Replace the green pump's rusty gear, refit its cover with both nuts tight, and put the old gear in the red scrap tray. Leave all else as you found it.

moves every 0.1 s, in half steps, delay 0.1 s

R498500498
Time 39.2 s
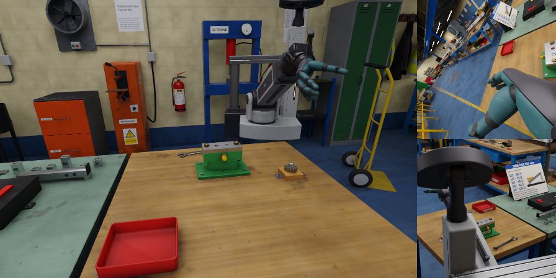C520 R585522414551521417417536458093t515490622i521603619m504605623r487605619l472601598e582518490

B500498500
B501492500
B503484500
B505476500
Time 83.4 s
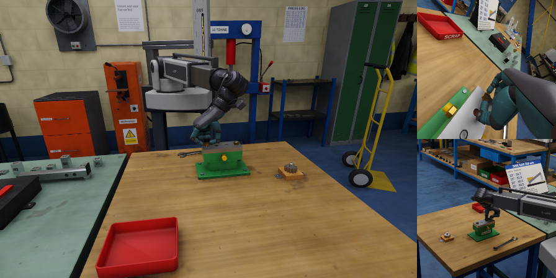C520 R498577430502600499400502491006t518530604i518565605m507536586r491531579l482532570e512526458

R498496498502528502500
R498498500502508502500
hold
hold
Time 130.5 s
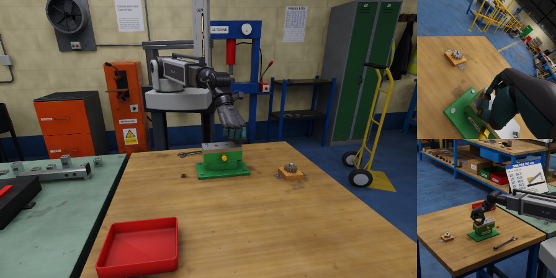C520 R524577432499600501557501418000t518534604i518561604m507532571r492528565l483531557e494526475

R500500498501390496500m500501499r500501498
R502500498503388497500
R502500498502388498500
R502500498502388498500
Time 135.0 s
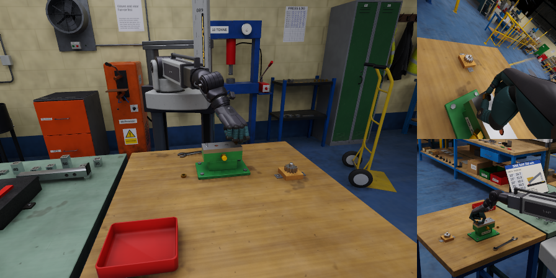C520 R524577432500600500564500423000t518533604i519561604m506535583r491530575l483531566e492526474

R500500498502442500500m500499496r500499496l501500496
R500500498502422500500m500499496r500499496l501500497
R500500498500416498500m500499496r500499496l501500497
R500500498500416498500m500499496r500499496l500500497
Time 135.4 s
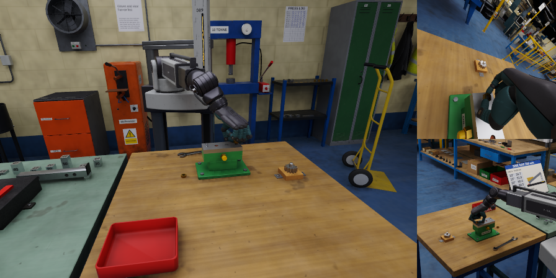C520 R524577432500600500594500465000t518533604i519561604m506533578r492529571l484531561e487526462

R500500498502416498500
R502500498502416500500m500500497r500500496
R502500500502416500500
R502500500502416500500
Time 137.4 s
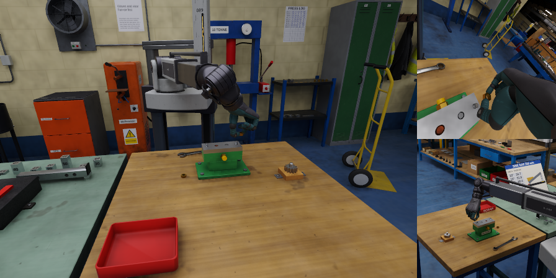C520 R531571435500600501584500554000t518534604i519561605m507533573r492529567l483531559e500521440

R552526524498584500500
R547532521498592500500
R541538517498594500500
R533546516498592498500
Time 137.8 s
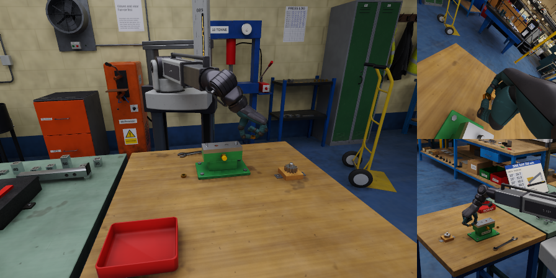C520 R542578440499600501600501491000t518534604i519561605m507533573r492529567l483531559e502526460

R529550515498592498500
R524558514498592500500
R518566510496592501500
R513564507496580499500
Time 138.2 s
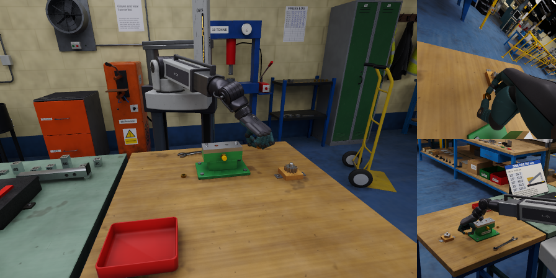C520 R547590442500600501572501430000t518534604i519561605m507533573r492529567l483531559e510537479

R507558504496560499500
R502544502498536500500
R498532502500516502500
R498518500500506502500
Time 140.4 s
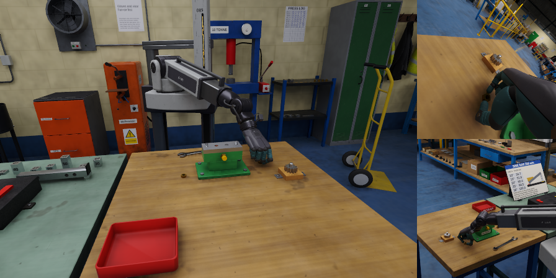C520 R548602443500600500547500412006t518528604i518566605m507533574r492528567l483531559e516546485

R498498498t500501500
R498492498i500502501
R497482497m500500501r499500500
R494466499500502498500i500499500m500501507r499501504l500500502
R483448494500506498500m500502509r500502505l499501509
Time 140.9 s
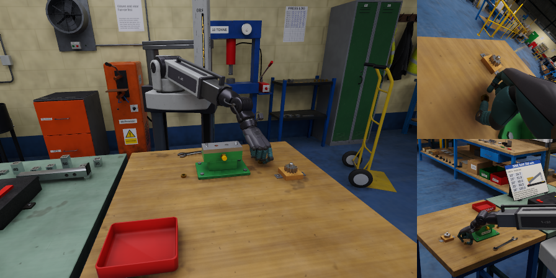C520 R548599443500600500547500412006t518529604i518568606m507533574r492528567l483531559e516543485

R468432489500510500500t499500500m500503509r500502506
R449424482500516500500m500502506r500502505l500501505
R433426477500520500500l500501502
R426430475500522500500m500501503r500501503l500501502
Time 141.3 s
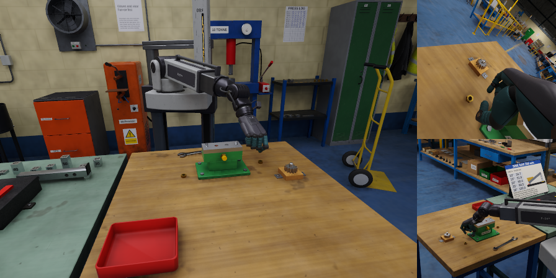C520 R540584440501600500538500408007t517529604i518567606m507535584r492531575l482532567e509530485

R422434472500522502500l500501502
R418438471500522502500l500500503
R416444471500520500500
R426458475500516500500
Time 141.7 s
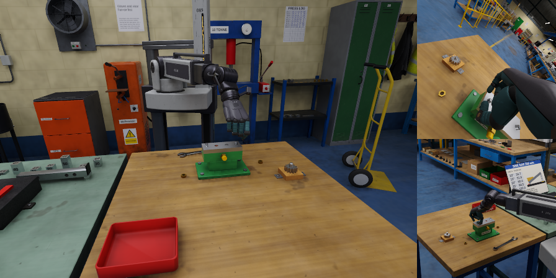C520 R523570435500600500523500403007t517529604i518567606m507536587r492532577l482532569e498519482

R439472478500512502500
R458484484500508502500
R476496490
R489504495
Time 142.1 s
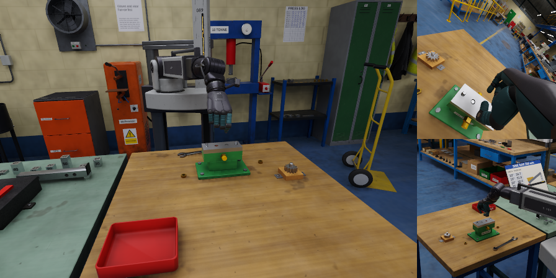C520 R512565431500600500515500401007t517529604i518567606m507536587r492532578l482532570e492516481

hold
R498504498
R498506500
R498506500
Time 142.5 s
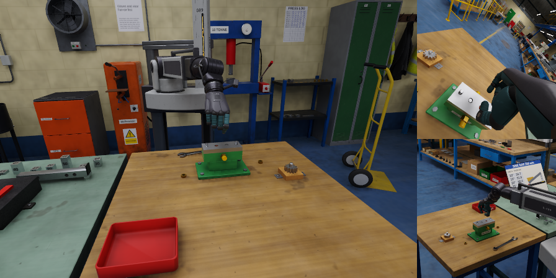C520 R512566431500600500515500401007t517529604i518567606m507536587r492532578l482532570e492517480

hold
R498502498
hold
hold
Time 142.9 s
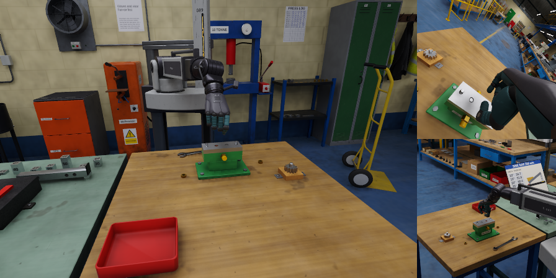C520 R512567431500600500515500401007t517529604i518567606m507536587r492532578l482532570e492517480

hold
Rt500499501i500501502m500501501
Rt501494507i499509509m499506511
Rt502481515i500521514m498520526
Rt499469516i502528511m499547534
Rt498471510i504526504m501554524
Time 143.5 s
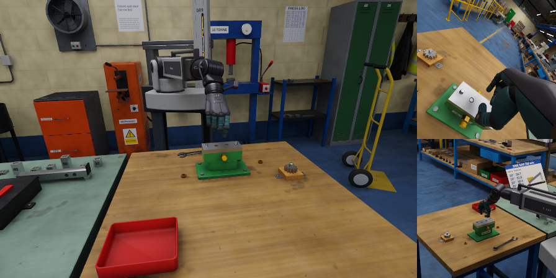C520 R512567431500600500515500401033t519517615i517582618m505548606r492532578l482532570e492517480

Rt497479504i506515500
Ri505507499m501527500
Rt499495500
hold
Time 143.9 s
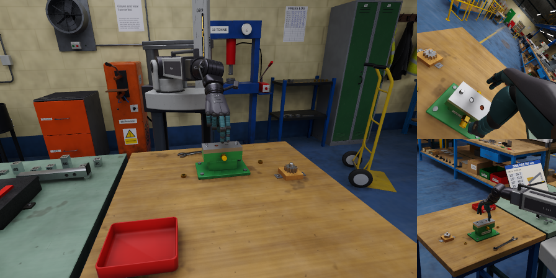C520 R512567431500600500515500401093t516491623i523603619m506601623r492532578l482532570e492517480

R496504499t499503499i500498501m500493500
R496512499t499507500i500494502m500487501
R497522497t500510500i500491503
R498532498i500490502m500496500
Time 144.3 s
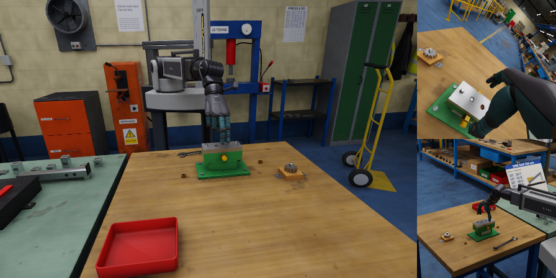C520 R511568431500600500515500401087t515495622i524599620m506595623r492532578l482532570e492519480

R498536500t500504500i500496501m500498500
R498528500t500504500i500497501
R496520499i500497501r500499500l501500500
R497512497t500507500i500494501m500497499r500499496l501500497
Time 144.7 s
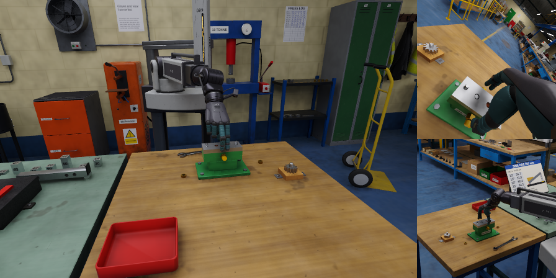C520 R511575431500600500515500401075t515502622i524592622m506592623r492532578l482532570e492525481

R498506498t500501500i500499500m500500499r499500500l500500501
Ri500502500
Rr500500502l500501502
hold
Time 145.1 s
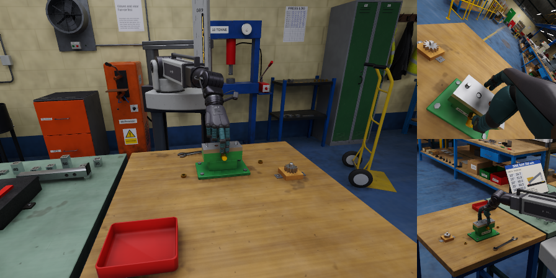C520 R511576431500600500515500401073t515504622i524591622m506591622r491531578l481532570e492525480

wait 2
Rt500504500i500497501m500496501
Rt500506500i500495501m500494501
hold
Ri500497500m500495500
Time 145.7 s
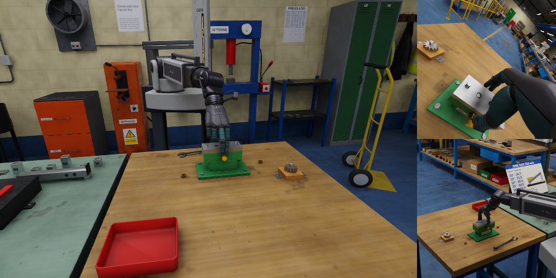C520 R511576431500600500515500401064t515508622i524587623m506586623r492531578l482533570e492525480

Rm500495500
Rt500501500i500498500m500495500
Rt500502500i500496500m500495500
Rt500503500i500495500m500499500
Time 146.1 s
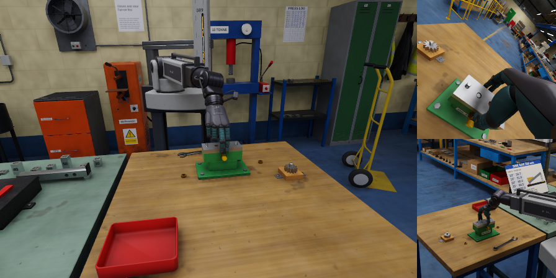C520 R511576431500600500515500401058t515510622i524584623m506582623r492531578l482533570e492525480

Rt500504500
Rt500499500i500496500
Rt500510499m500493499r500500498l501500499
Rt501522496i499491500m500486497r500499496l501499497
Rt502532492i498486499m500482495l502499496
Rr500499496l502499496
Rt502531492i499485498m500482495r500499496l502500496
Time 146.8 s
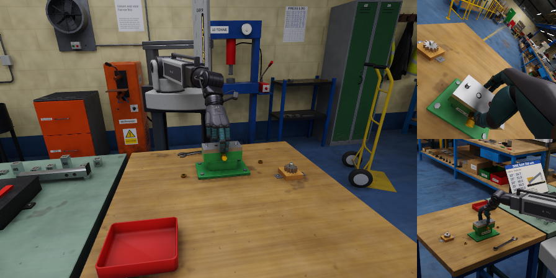C520 R511576431500600500515500401052t515513622i523581623m506580623r492530575l483532567e492525480

R496496499r500499496l501499496
R496492499r500499496l501499496
R498486500r500499496l500499496
R498474498r500499496
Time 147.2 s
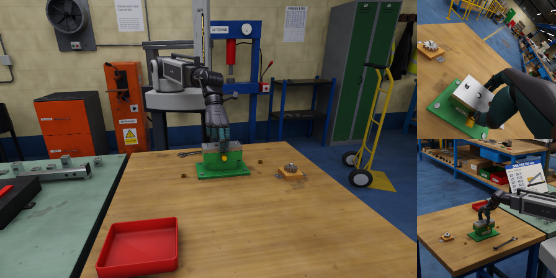C520 R511576431500600500515500401052t516513622i524580623m507580623r492529571l484530562e492524481

R498462498r500499496l500500497
R497460497r500499496
R495472493
R494488474r500500497l501501499
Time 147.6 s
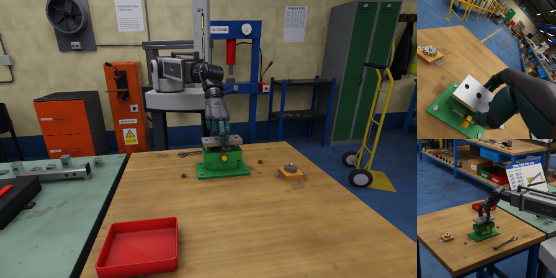C520 R511569431500600500515500401052t515513622i524580623m507580623r492528567l483530558e492519480

R491496451
R486508427
R481524410500502500500
R481540403r500501498
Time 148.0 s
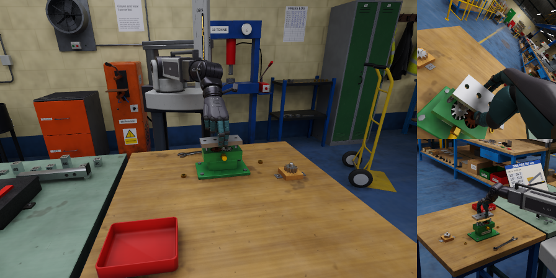C520 R509569419500600500515500401052t515513622i524580623m507580623r492528565l484531557e491520466

R482550408
R484562418
R484576433
R490576455500502500500
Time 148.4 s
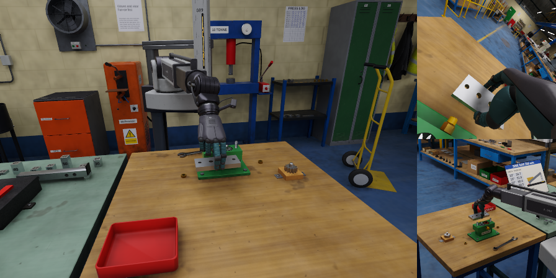C520 R506582400500600501514501401052t515513622i524580623m507580623r492529565l484531556e489532449

R492564480
R497548495
R498532500498500500500
R498516500
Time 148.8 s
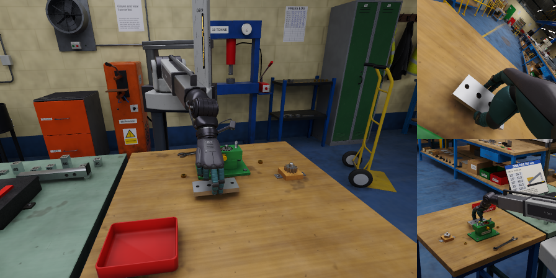C520 R505595395500600501513501401052t515513622i524580623m507580623r492529565l484531556e489542446

R498508500
R498504500
hold
hold
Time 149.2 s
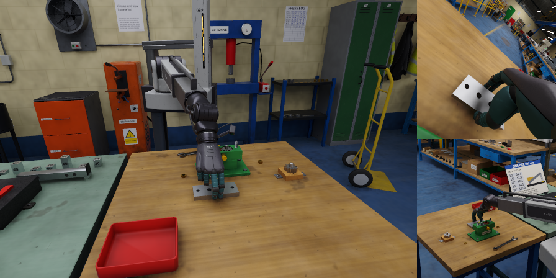C520 R505597395500600500513500401052t516513622i524580623m507580623r492529564l484531556e489543446

Rt503531491i499485499r499500498
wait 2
R500502500t501516497i499492499m499491498r500500499
Rt499500500i500499500m500499500r501500500
R498502500t499499500i499500500m500501500
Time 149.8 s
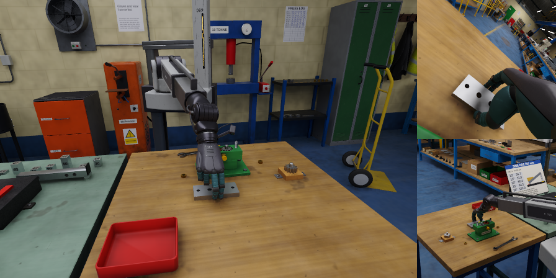C520 R505597396500600500513500401054t516513622i524582623m506582623r492529565l483531556e489543446

Rt500499500i499500500
Rt500499500i500501500r499500500
Rt500499500m500501500
Rt500495500i501505500m500505500l500500501
Rt499493499i500506500m500508500r500500504l499500502
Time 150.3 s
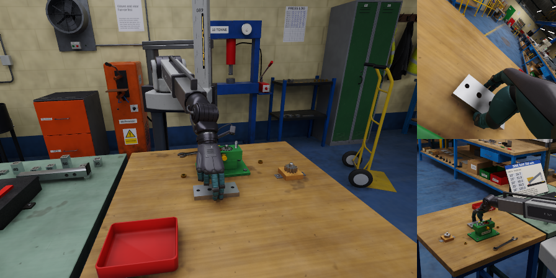C520 R505597396500600500513500401059t516510622i524584623m507584623r492529565l483531557e489543446

Rt499493499m500505500r499502509l499500509
Rt499497500l500500506
R498494500t500501500r499502508l500501509
R498486500r500501503l500500505
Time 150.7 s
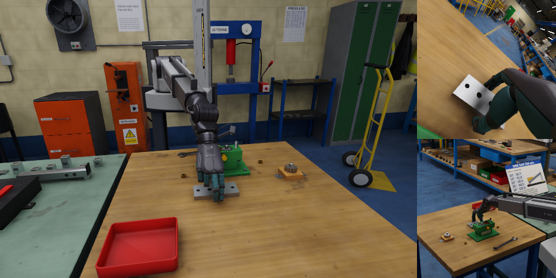C520 R505597396500600500513500401070t515504622i524589623m507589623r491530575l483531565e489543446

R498474500t500502500r500501503l500500504
R498464500t500501500l500501502
R498468500l500501502
Rl500501502
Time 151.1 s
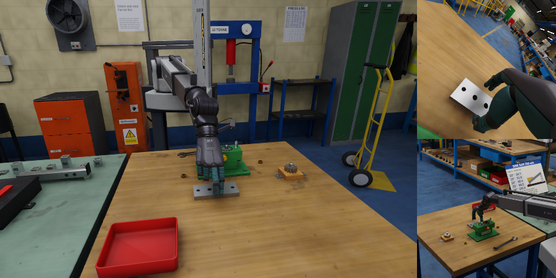C520 R505591396500600500513500401068t515506622i524589623m507589623r491532578l482532569e489538446

Rl500501502
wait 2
Rm499499500l500500501
Rt500496500i498504499m499488498
Rt500491501i495509498m498467488
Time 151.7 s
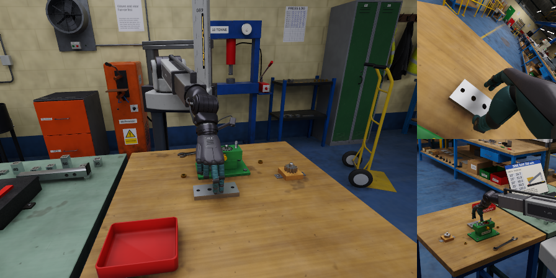C520 R505590396500600500513500401068t515506622i524589623m506588623r491532578l482532570e489537446

Rt500487500i494513496m499456474
Rt500488500i494510497m501463469
Rm501482481
Ri498502499m501494492
